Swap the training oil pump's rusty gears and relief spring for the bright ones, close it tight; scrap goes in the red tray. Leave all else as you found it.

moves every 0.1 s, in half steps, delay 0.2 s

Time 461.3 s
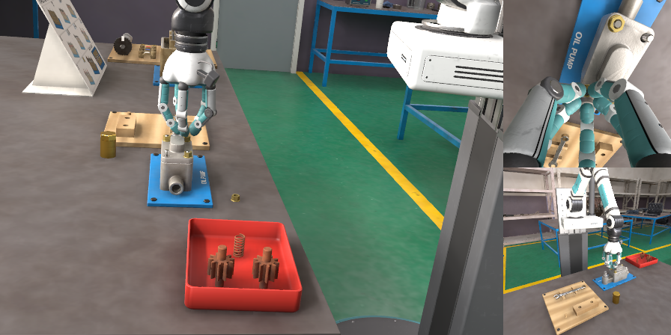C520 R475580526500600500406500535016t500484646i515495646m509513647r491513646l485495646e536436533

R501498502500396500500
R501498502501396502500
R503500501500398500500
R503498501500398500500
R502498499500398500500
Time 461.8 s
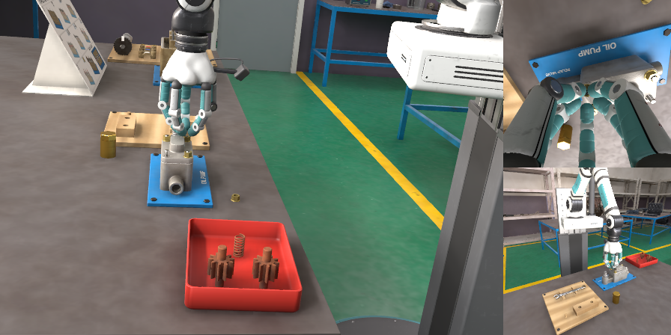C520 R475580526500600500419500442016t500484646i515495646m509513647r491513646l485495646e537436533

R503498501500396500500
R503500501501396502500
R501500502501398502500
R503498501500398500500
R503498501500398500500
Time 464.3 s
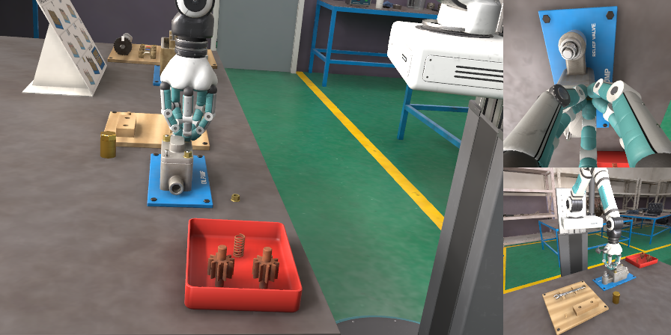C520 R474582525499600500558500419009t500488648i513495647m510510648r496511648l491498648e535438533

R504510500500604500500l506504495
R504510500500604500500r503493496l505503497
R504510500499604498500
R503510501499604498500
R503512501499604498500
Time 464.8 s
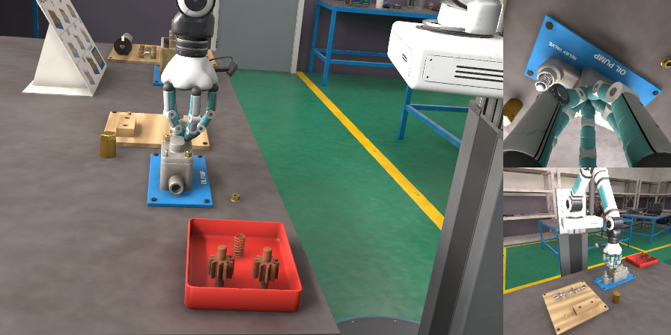C520 R475582526499600500466500406003t500491646i511496646m508508647r496507646l493496646e535438533

R504512500500604500500
R504512500500606500500
R502512499500604500500t500506497i491504495m492494495r504493495l506504496
R502512499499604498500t500507496i490504494m492493494r505492494l508505495
R503512501499604498500t500508496i489505494m491492494r506491494l509505494
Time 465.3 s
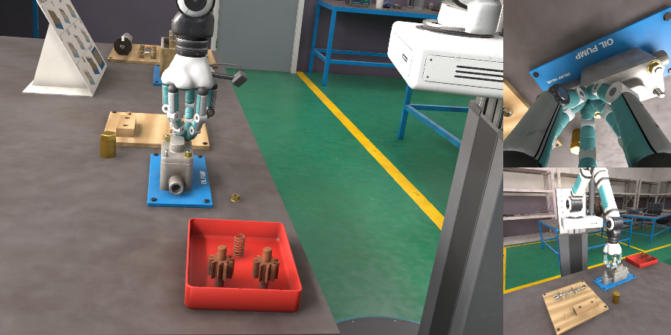C520 R475582526499600500403500475002t500491646i511495646m508506646r496507646l493496646e535438533

R503512501500604500500t500509495i488505493m491491492r507490493l510506493
R502512499500604500500i487505492m490490492r507489492l511506493
R502512499498604501500t500510494i486505491m489489491r508488491l513506492
R503512501498604501500t500511494i485506491m489488490r509487491l514506491
R502512499500604500500t500500501i501501501m498500501r499500501l499501501
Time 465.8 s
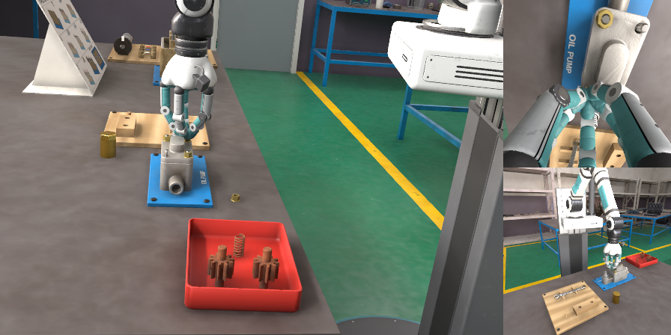C520 R475582526500600500424500565001t500492646i509496646m507507646r496507646l492496645e535438533

R502512499502604499500t500504501i497501501m496497501r502497503l503502502
R503512501500604500500i498501500m496497501r502495503
R504514500500604500500i499500499m498499498r503494501l506501502
R504516500500604500500t500508495i489503494m491489492r507487492l512502496
R503518501500604500500l509501493
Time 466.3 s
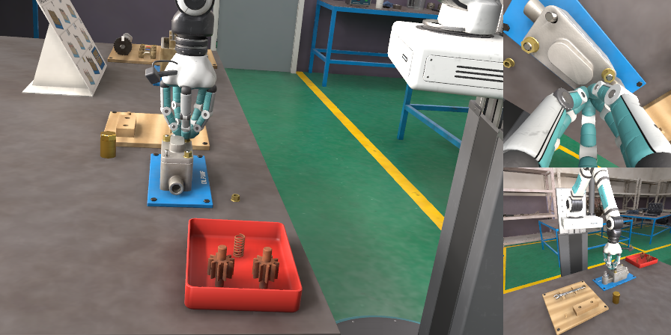C520 R475581526500600500511500599004t500492649i512497648m507509650r496510652l491499648e535437533

R503518501500604500500t500509494i487503494m491488495r506484492l509500492
R501518502500604500500t500509495r507484493l509500493
R502516499500592500500
R501518497500554500500
R501518497
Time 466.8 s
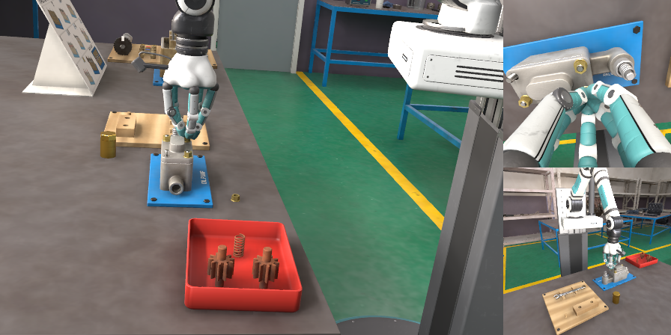C520 R475581526500600500587500548000t500492648i511496648m504505648r495510652l490499648e535437533

hold
hold
R501504497t500509495i489505493m494493495r509486492l511502494
R501492497498494501500t500504497i493503495m497498497r505491495l506500496
R500490500498458501500t500496498i500501497m502505498r497501497l498498498
R501492502498418501500t500492498i504500498m505508498r496504495l494496499
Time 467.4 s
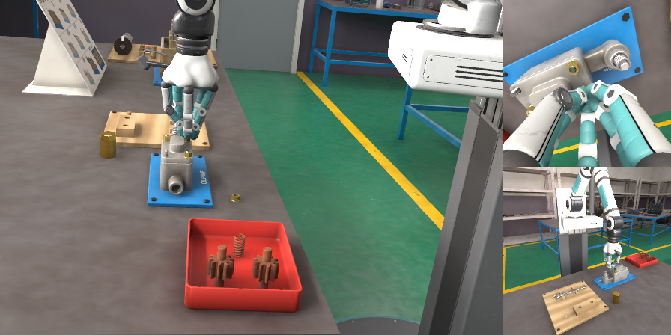C520 R475581526500600501594499535000t500492648i511495648m504504648r495509652l491499648e536437533

R503496503500400500500t500493499i503500499r496504496
R503498503500398500500r498502496
R503498501498398501500
R501498502498398501500
R501498502500396500500
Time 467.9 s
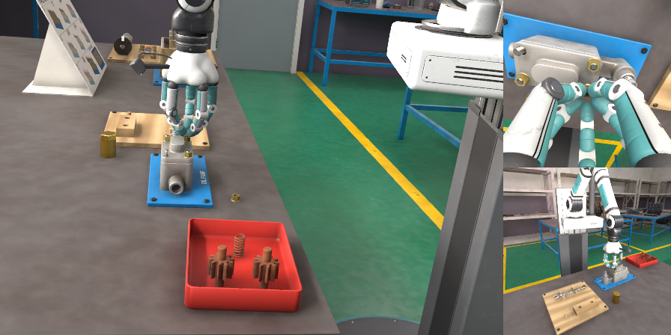C520 R475580526500600500549500587014t500484647i514495646m509512646r491512647l485495646e536436533

R501500502500396500500
R503500501500398500500
R501498502500398500500
R501498502498396501500
R501500502498398501500
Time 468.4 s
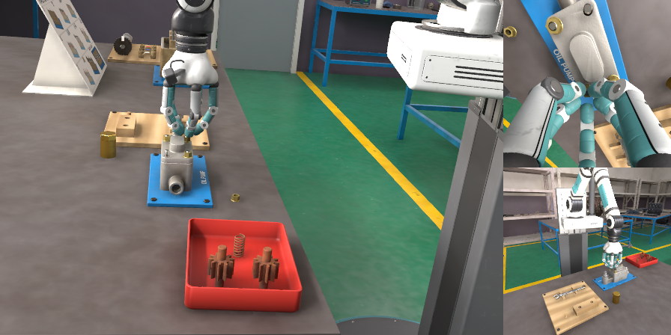C520 R475580526500600500456500590016t500484647i515495647m510513647r491512646l485495647e536436533

R503500501500398500500
R503498501501396502500
R503498501500396500500
R501498502500398500500
R501500502500398500500
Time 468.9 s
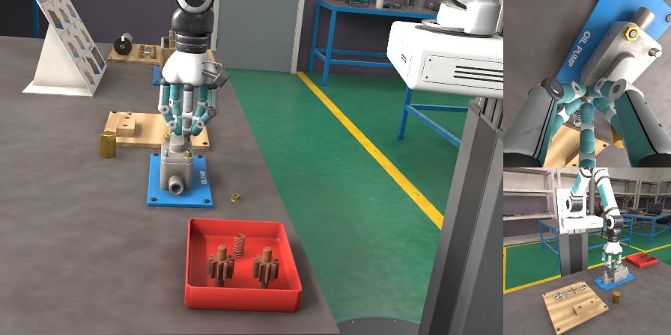C520 R475580526500600500401500514016t500484647i515495647m510513647r491512646l485495647e536436533

R503498501500398500500
R502498499500398500500
R502498499500396500500
R503500501500396500500
R503500501500398500500
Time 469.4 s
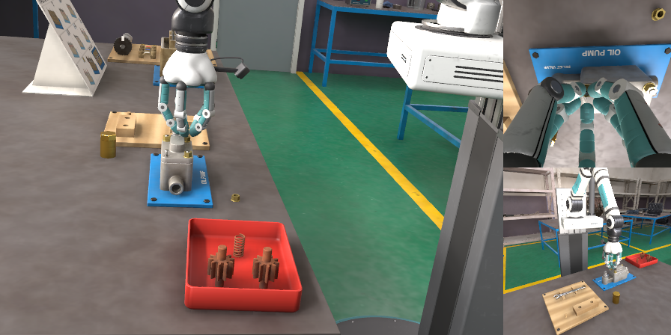C520 R475580525500600500432500426016t500484647i515495647m510513647r491512646l485495647e536436533

R503498501500398500500
R503498501498398501500
R503498501498398501500r500501501
R502498504501396502500
R501498502501396502500
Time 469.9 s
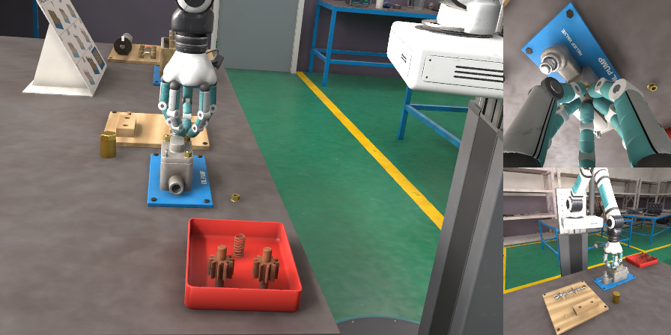C520 R475580525500600500523500403015t500484647i515495647m510513647r491512646l485495647e536436533

R503498501500398500500
R503498501500418500500
R503498501500458500500
R503500501500488500500
hold
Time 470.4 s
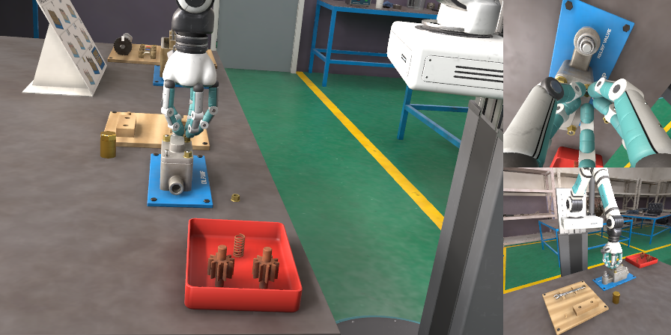C520 R475580525500600500591500459016t500484647i515495647m510513647r491513647l485495646e536436533

hold
R503512503t500503500i497501500m498498500r502497500l502501501
R503522503t500505500i495501500m497496500r503495500l504502501
R501518502500502500500t500505500i495502500r503495500
R503510501500512500500t500505500i495502500m497496500r504495499l495499502
